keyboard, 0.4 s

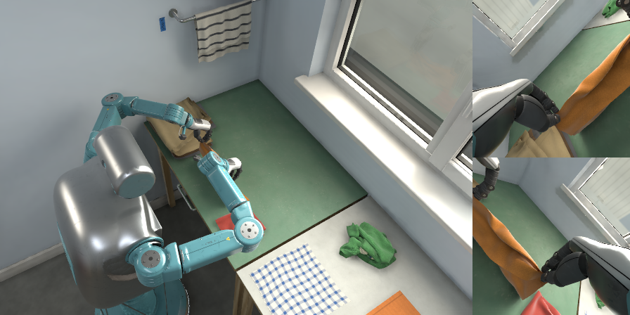R 21 1238 892, 3 100 3, 77 -4 64, 0, tips 15 37 126, 23 50 126, 4 51 126. L -102 1260 1104, 4 100 2, -90 5 -43, 0, tips 15 -40 123, 21 -54 125, 4 -53 124. Base. Camera 2218, 3 78 62, 100 -3 0

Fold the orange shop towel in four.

R> a28 f30 s17 k3 j3 L> a28 f29 s17 k2 j4
